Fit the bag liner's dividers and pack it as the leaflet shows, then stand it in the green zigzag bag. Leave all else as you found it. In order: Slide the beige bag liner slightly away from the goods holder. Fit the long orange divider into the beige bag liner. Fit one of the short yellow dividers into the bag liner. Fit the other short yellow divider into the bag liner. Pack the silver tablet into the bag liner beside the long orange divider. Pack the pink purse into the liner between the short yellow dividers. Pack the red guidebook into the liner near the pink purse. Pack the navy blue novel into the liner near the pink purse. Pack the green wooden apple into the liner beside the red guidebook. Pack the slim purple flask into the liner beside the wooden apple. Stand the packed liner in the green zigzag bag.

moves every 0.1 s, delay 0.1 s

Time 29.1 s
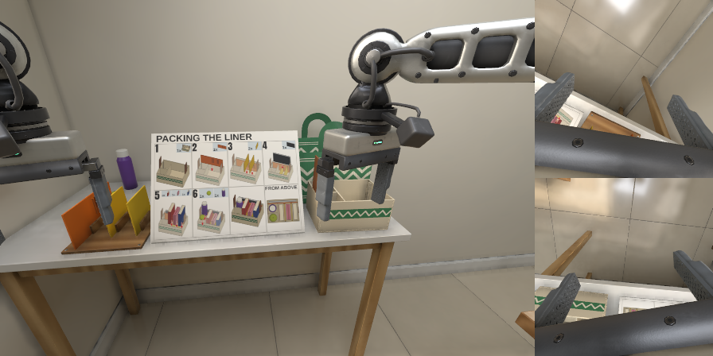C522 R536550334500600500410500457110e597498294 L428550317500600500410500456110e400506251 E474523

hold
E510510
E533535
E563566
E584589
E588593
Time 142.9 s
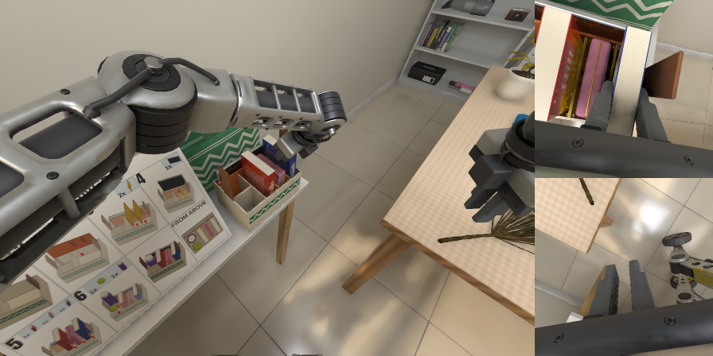C550 R586583299517598499495500400014e629538250 L511612362469586540572493569026e470538305 E500550

L500503500500500500510
L500500500500500500505
hold
hold
hold
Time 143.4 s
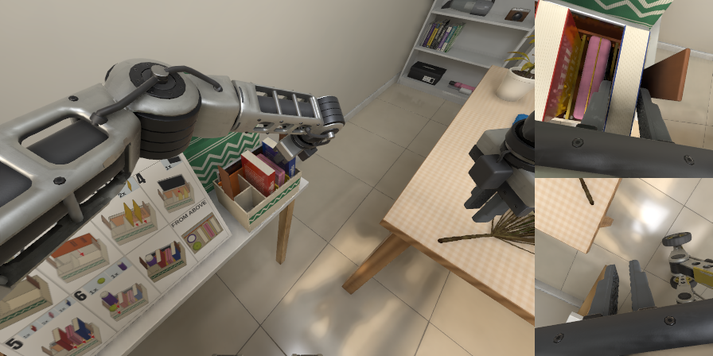C550 R586583299517598499495500400014e629538250 L511612362469586540572493569031e470539305 E500550

hold
hold
L500486499
L500471499
L500460501
L500457501500500500500
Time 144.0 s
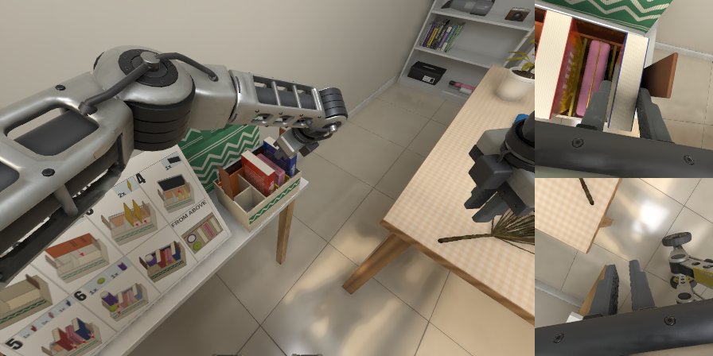C550 R586583299517598499495500400014e629538250 L511604362469586541572493569031e468532306 E500550

L500453500
L499451499500500500540
L495449499500500500540e492468498
L488450498499500500540
L474460496499500499512
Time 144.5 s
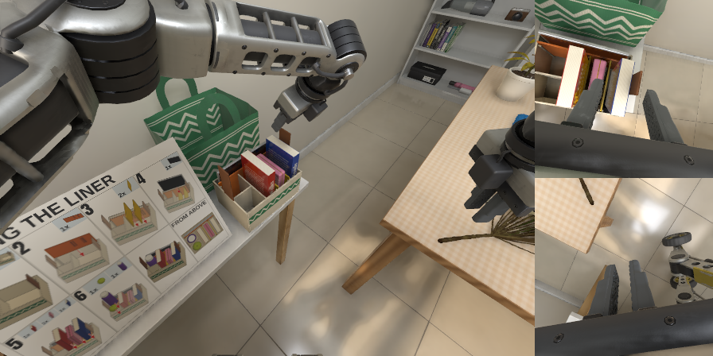C550 R586583299517598499495500400014e629538250 L510578362470586541572493569072e462516306 E500550

L459473493498500499500
L450487491498499499500
L447496490498499499500
L447501489498499499500
L447503488497500499500
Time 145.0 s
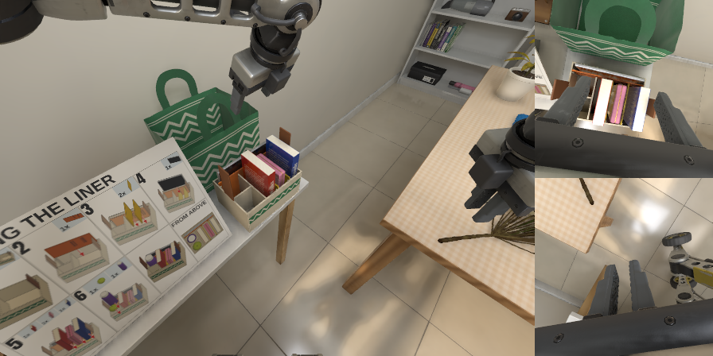C550 R586583299517599499495500400014e629538250 L486568357471588538572493569076e435508305 E500550

L447504487497500499500
L447505486498499499500
L447505485498499499500e452500479
L448506484497500499500e453501475
L449506483497500498500e455505473
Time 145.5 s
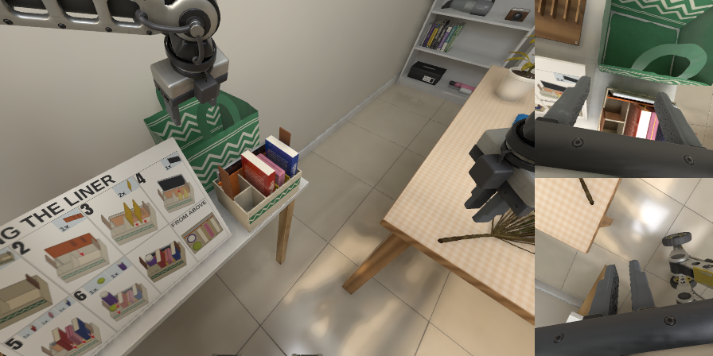C550 R586583299517599499495500400014e629538250 L458570350474590535571494570076e408508295 E500550

L449507482e456508470
L449508481498499499500e459510467
L450509479497499499500e462513465
L451510478497500499500e464516462
L451510478498500499500e467518459
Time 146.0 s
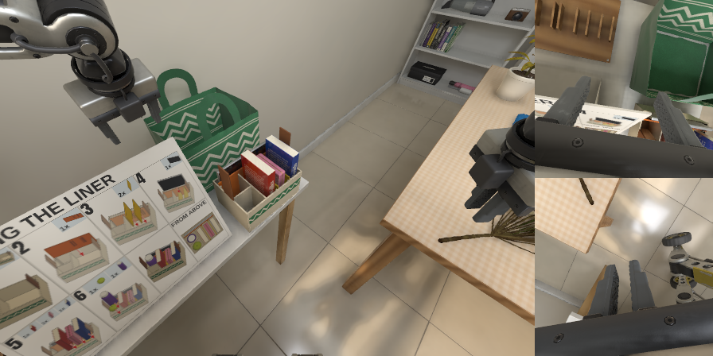C550 R586583299517599499495500400014e629538250 L428575338476592530571495570076e385514276 E500550

L452511477498499499500e471519457
L452512475497499499500e474521454
L453513474497500499500e479523454
L454514473498500499500
L455515473498500499500
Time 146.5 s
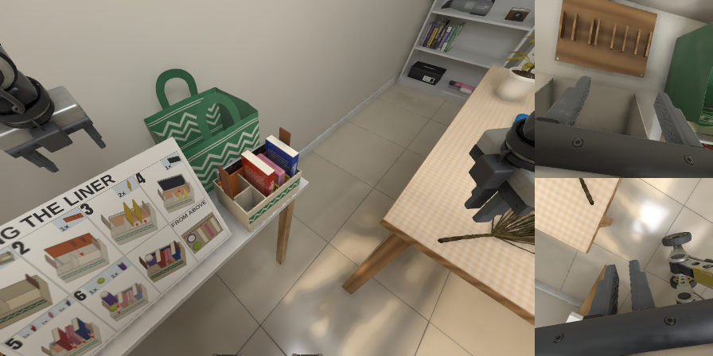C550 R586583299517599499495500400014e629538250 L402582325479594527571496570076e372527251 E500550

L455515472498499499500
L457516471498499499500
L458517469498500499500
L458518468497500499500e505526459
L459518468
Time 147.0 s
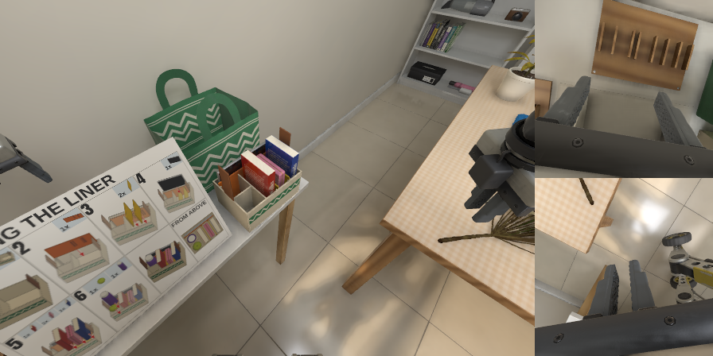C550 R586583299517599499495500400014e629538250 L381590311481595523571497571076e371541227 E500550

L461519468498500499500
L461520466498500499500
L462520466498499499500
L463521465498499499500e512512473
L465521464498500499500e512511476
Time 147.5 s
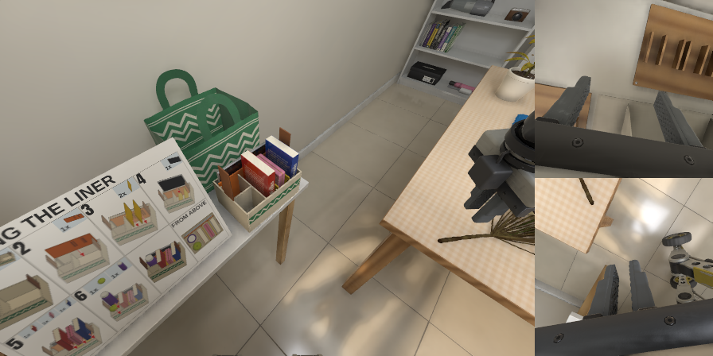C550 R586583299517599499495500400014e629538250 L360600293483597520570498571076e377549209 E500550

L466522464498500499500e511508479
L466522463497500499500e510506482
L467523463e509504485
L468524462498500499500e509505487
L469524461498500499500e507504490
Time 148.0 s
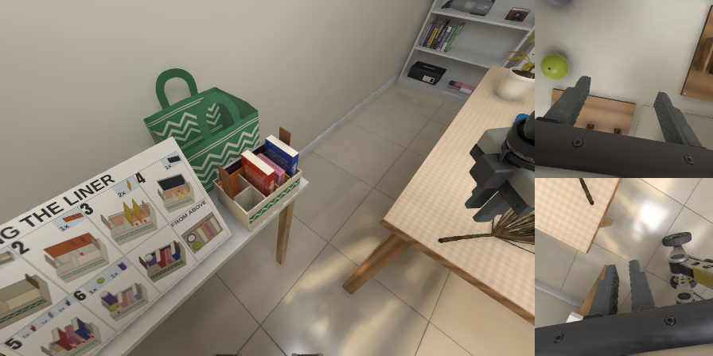C550 R586583299517599499495500400014e629538250 L342612273485598516570499571076e382552200 E500550

L469524462498500499500e505504494
L470523463e503504497
L475519470498500500500e502505500
L481514476e500502501
L490507488499500500500e499501502
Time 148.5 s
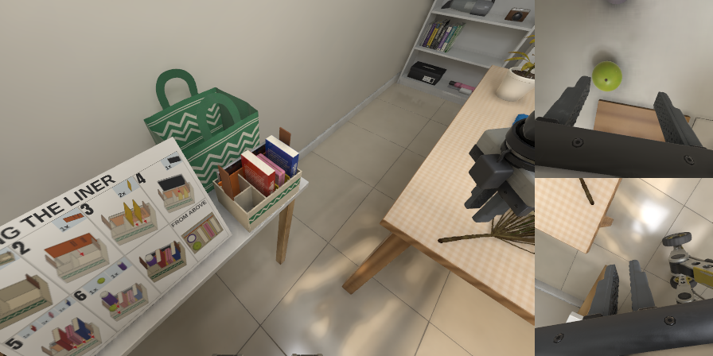C550 R586583299517599499495500400014e629538250 L326624254487598513570500571076e384555198 E500550

L497502496
L499500500
L500500500
L500502500500500500493
L500512500
L500523499
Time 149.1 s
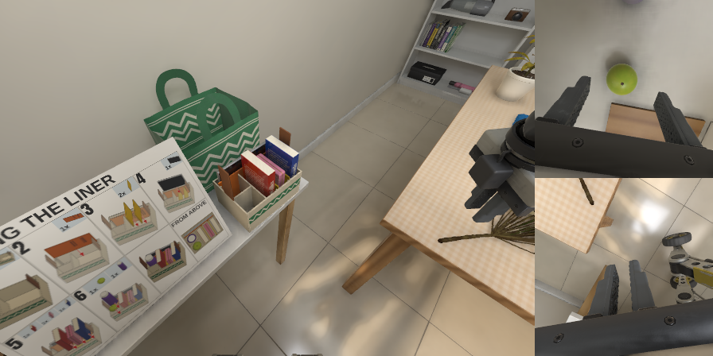C550 R586583299517598499495500400014e629538250 L325626252487598512570500571068e384555199 E500550

L501530499
L501530500e501514508
L500526500
L500521500500499500500
L500512500
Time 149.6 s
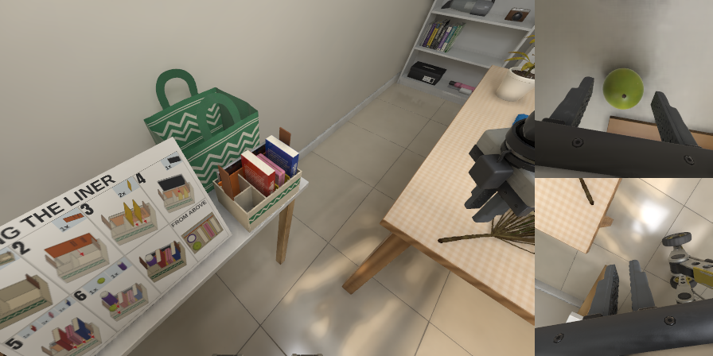C550 R586583299517598499495500400014e629538250 L325641252487598512570500572069e384561203 E500550

L500504500
hold
L500500500500500500460
L500500500500500500460
L500500500500500500460
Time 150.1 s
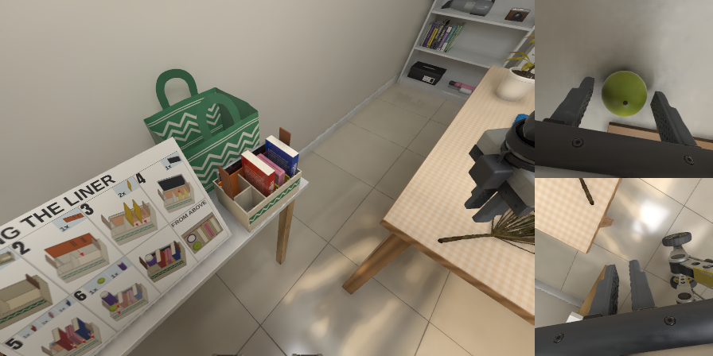C550 R586583299517598499495500400014e629538250 L325643252487598512569500572049e384561203 E500550

L500500500500500500490
L500500500500500500490
L500500500500500500490
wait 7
L500485500
L500469500
L503455503e500483487
L506450507e501485488
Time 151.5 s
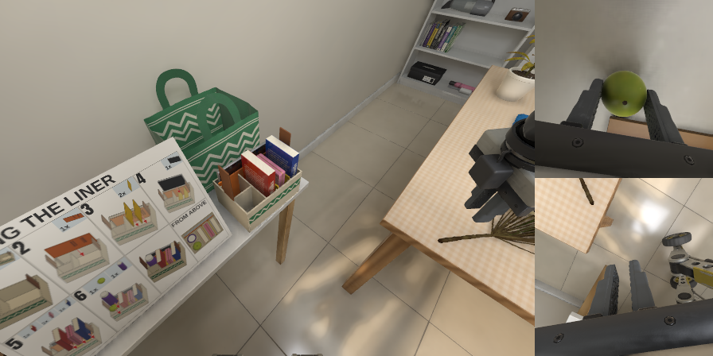C550 R586583299517598499495500400014e629538250 L325634252487598512569500572049e384556200 E500550

L513452516e500486492
L521458525e498487497
L527466532e496491502
L530471536500501499500
L531473538
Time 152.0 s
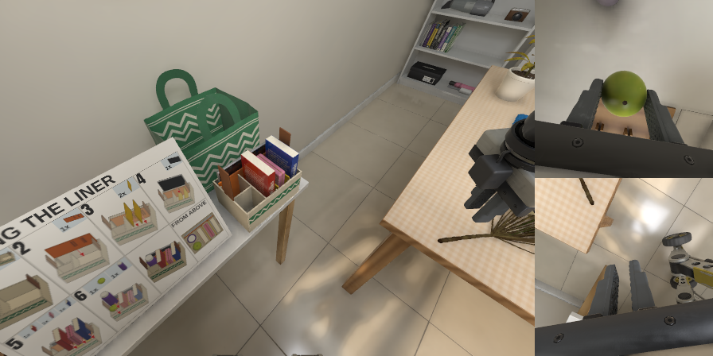C550 R586583299517598499495500400014e629538250 L335612264487598512570500572049e382550199 E500550

L532474537
L533474536e490495517
L534474536e490497519
L534474536e489494522
L536476535e488491526
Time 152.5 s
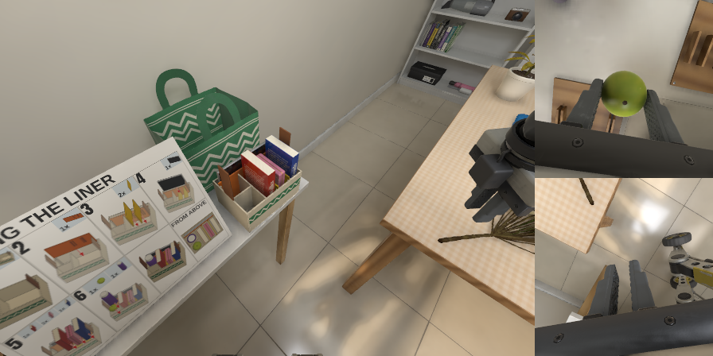C550 R586583299517598499495500400014e629538250 L353597284488598512570500571049e377547208 E500550

L538477534500501500500e489491527
L539477532
L540478531
L542479530
L543480529
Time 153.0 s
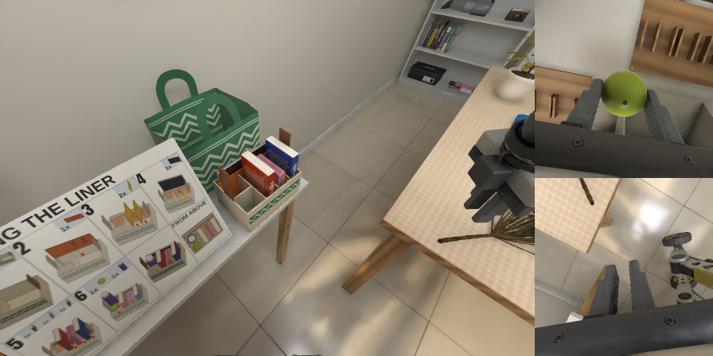C550 R586583299517598499495500400014e629538250 L374585301487598512571500571049e371540225 E500550

L544481528
L545482526500501499500
L547483525
L548484523
L549485522
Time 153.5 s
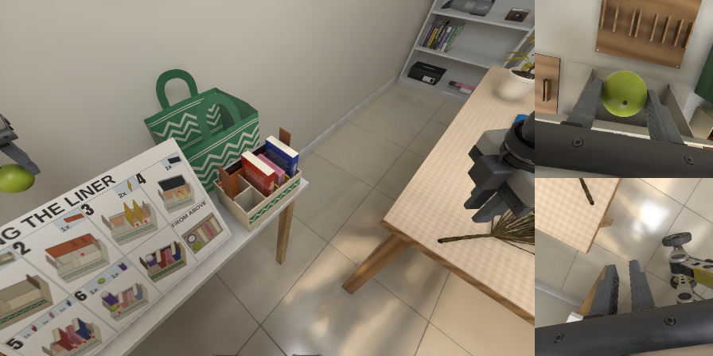C550 R586583299517598499495500400014e629538250 L398575315488599512571500570049e372529248 E500550

L550487520e513477543
L551488519e517477543
L552489517501501500500e521478542
L552490515e524481541
L553491514e528481540
